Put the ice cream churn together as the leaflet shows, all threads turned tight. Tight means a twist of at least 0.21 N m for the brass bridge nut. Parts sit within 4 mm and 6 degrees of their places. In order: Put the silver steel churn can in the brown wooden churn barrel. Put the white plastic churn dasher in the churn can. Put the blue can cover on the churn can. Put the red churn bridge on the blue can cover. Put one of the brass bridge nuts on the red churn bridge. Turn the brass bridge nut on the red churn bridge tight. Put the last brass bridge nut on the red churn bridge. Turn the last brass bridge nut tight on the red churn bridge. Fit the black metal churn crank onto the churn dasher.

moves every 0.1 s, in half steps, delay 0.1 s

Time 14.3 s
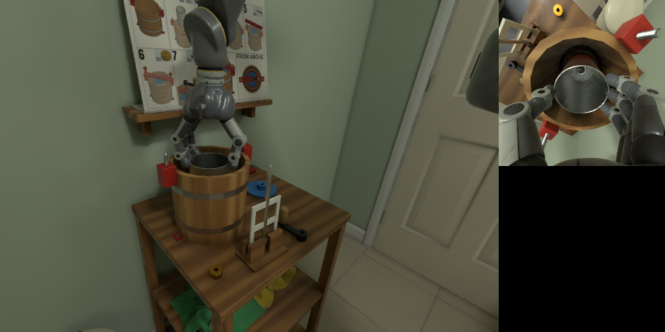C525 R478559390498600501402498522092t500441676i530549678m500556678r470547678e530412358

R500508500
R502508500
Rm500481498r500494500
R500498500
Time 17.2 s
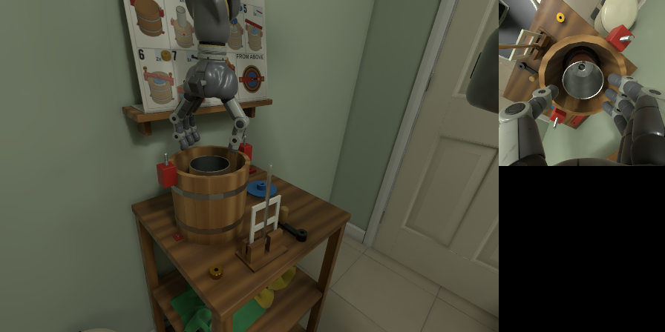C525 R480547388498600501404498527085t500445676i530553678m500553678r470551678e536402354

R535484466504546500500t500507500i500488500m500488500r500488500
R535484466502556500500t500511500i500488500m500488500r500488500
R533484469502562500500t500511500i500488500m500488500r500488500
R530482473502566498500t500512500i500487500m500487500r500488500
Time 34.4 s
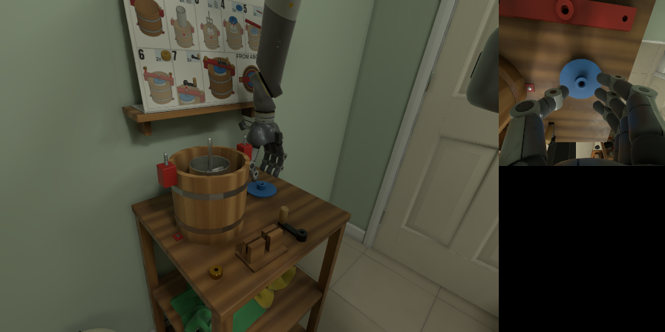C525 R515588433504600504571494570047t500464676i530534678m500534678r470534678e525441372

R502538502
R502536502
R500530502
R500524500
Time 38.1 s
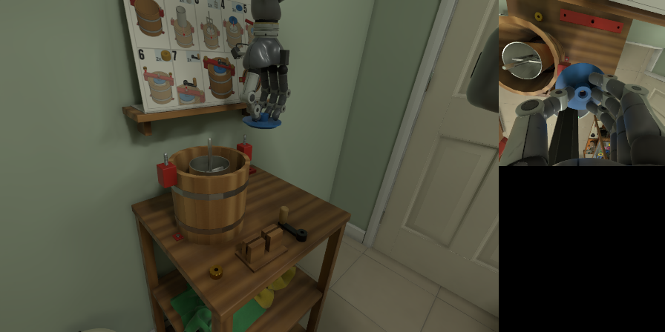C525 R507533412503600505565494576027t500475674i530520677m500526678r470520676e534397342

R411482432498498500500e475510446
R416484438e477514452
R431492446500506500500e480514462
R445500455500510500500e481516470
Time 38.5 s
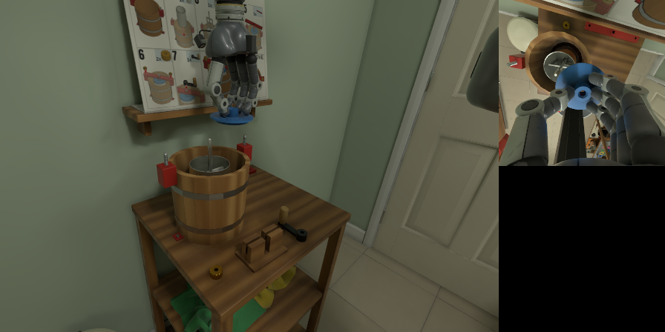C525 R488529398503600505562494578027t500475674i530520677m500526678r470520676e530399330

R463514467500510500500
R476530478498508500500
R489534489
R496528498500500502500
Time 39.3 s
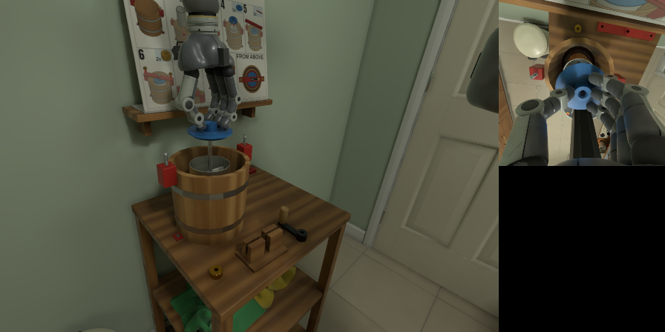C525 R478536389504600504568494573027t500475674i530520677m500526678r470520676e524405326

R500500500
R500504500
R500506500500500502500
R500504500t500506499m500491497
R500504498
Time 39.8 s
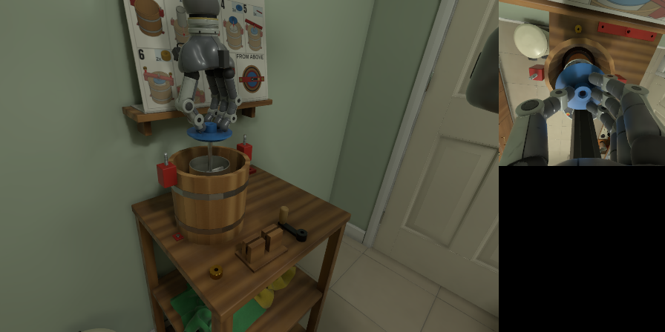C525 R478536389503600504568495573027t500475675i530520677m500526678r470520676e524405326

R500508498
R500512500
R500512502
R500510500
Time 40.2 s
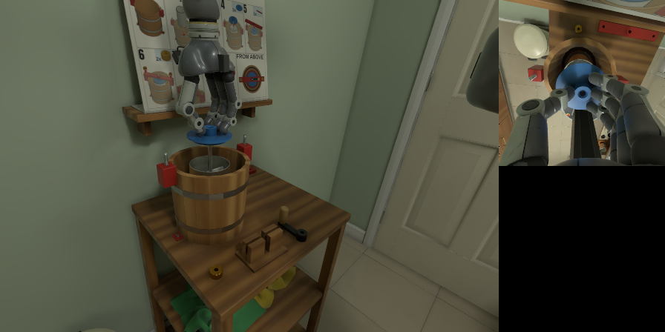C525 R478539389503600504568495574027t500475675i530520677m500526678r470520676e523407327

R500508500
R500508500
R500510500
R500510500
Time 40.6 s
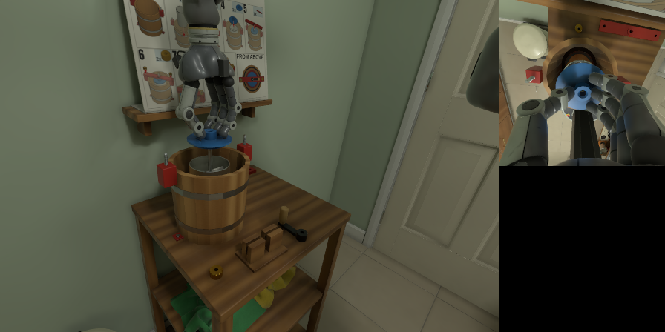C525 R478541389503600504568495573027t500475675i530520677m500526678r470520676e522407327

R502510500
R502510500
R500510500
R500510500
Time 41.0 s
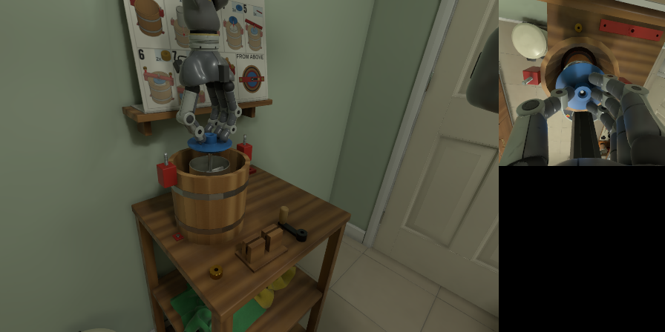C525 R478543389503600504568495574027t500475675i530520677m500526678r470520676e521409327

R500510500
R500510500
R500510500
R502510500
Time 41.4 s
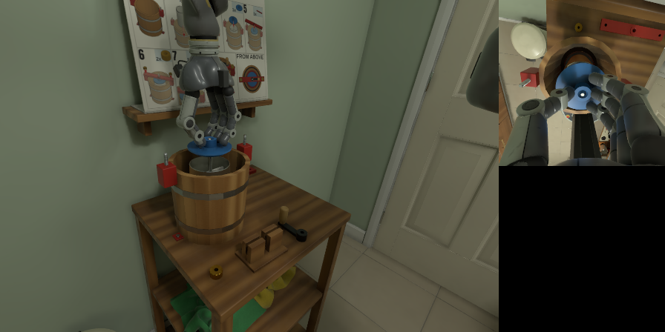C525 R478546389503600504568495573027t500475675i530520677m500526678r470520676e521410328

R502510500
R500510500
R500510500
R500510500
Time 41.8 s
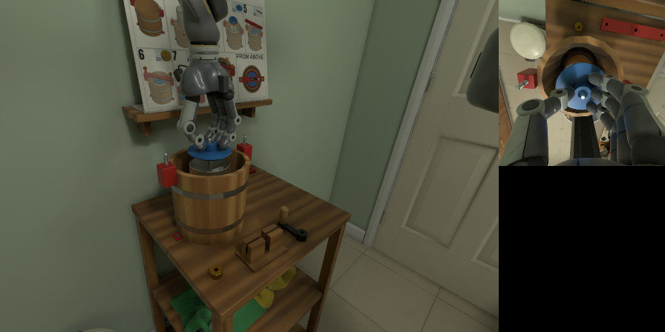C525 R478548389503600504568495574027t500475675i530520677m500526678r470520676e520411328

R502508502
R502508502
R500510500
R500510500
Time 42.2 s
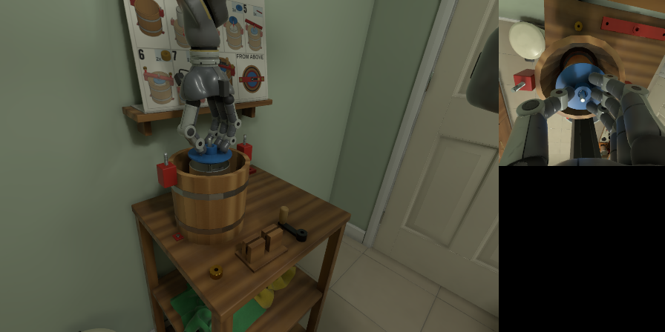C525 R478550389503600504568495573027t500475675i530520677m500526678r470520676e519413329

R500510500
R502510500
R502510500
R500510500
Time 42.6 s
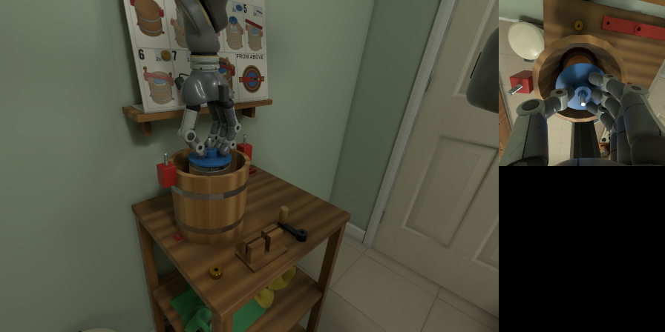C525 R478553389503600504568495573027t500475675i530520677m500526678r470520676e518414330

R500510500
R500510500
R500508500
R500508500
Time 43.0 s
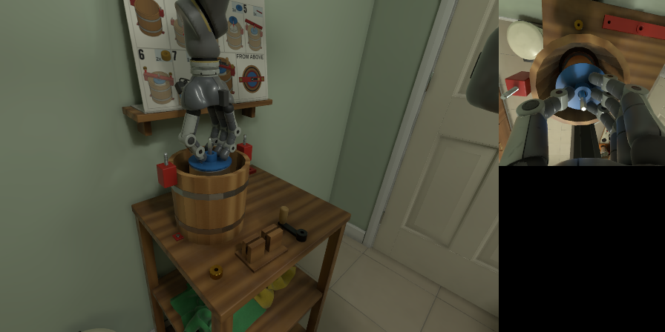C525 R478555389503600504568495574027t500475675i530520677m500525678r470520676e518416330

R500510500
R500510500
R500500500
hold
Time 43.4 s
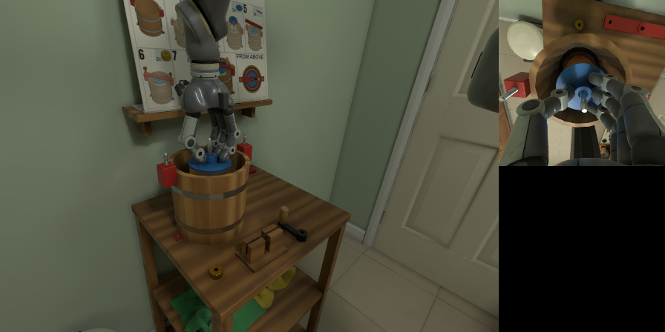C525 R478556389503600504568495574027t500476675i530520677m500526678r470520676e517416331

hold
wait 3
R502500502t500505499i500499500m500492499r500499500
Rt500502500m500497500
Rt500499500i500501500m500501500r500501500
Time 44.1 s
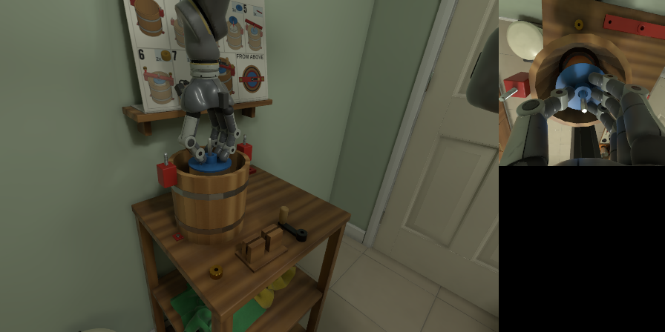C525 R478556389503600504568495574027t500475675i530520676m500526678r470520676e517416331

Rt500498500i500503500m500502500r500503500
Rt500497499i500505500m500504499r500505500
Rt500496499
Rt500497500i500503500m500501500r500503500
Rt500497500
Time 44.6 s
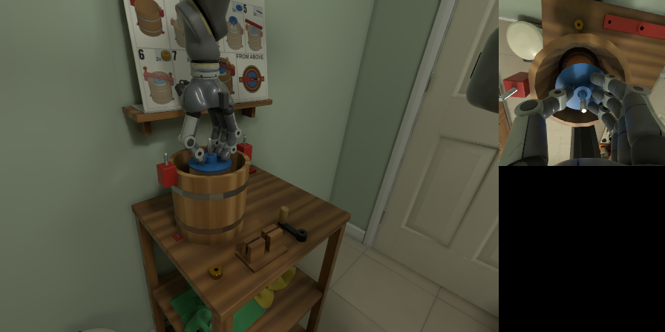C525 R478556389503600504568495574034t500472675i530524677m500529678r470524676e517416331

R500496500t500494500i500505500m500503500r500506500
R500484500t500492501i500507501r500507501
R500468500t500495501
R500454498i500504501r500504501
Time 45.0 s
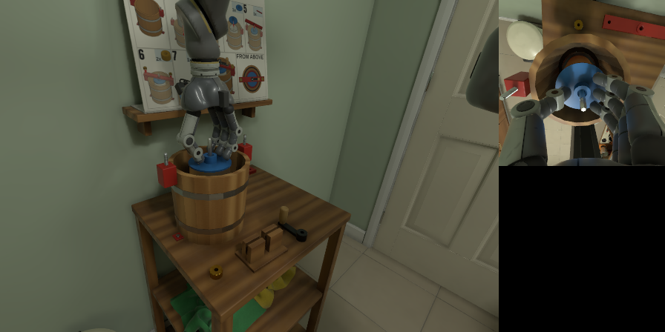C525 R478554389503600504568495574041t500467675i530528677m500532678r470529677e518415330

R500446498t500503501i500499501m500497500r500499501
R500444500t500502500i500499500m500499500r500499500
R502444504t500503500i500498500m500497500r500498500
R507450509498500504500t500503499m500499500
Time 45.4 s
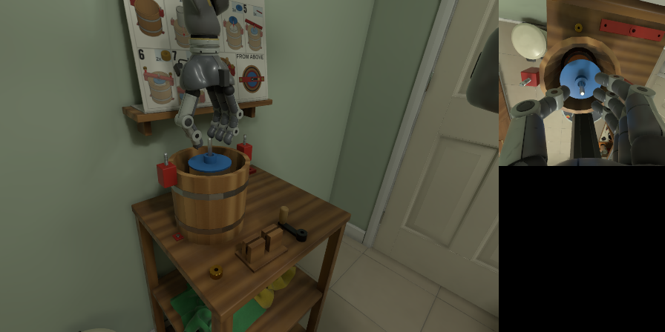C525 R478543389503600505568495573041t500467676i530531678m500531678r470531678e522409328

R514456521497500508500t500506499i500497500m500497500r500497500
R526466542495500515500t500502500i500499500m500499500r500499500
R538476561494502523500t500499500
R550494576491504533500i500501500m500501500e550470580
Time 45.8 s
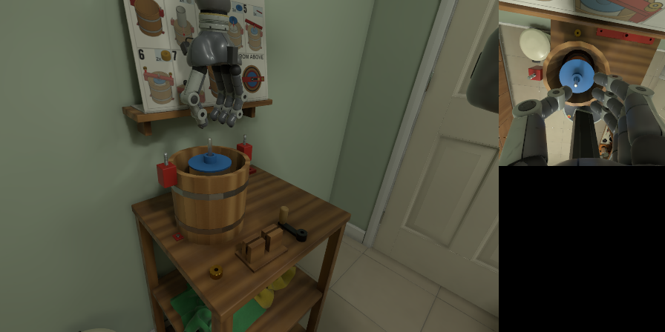C525 R481533394496600503568501574035t500470675i530528678m500529678r470529678e528400332

R556508585492506539500e547486588
R554522583494510541500e539502587
R547532574494514539500e526516582
R545540566496516539500e520530582
